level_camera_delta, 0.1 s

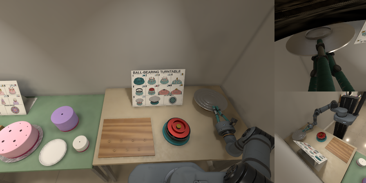R 583 790 564, 4 3 100, -86 50 2, 11. Base. Camera 878, 0 73 68, 100 0 0

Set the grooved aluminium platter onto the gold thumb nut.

R472465479505489500489 B500500500
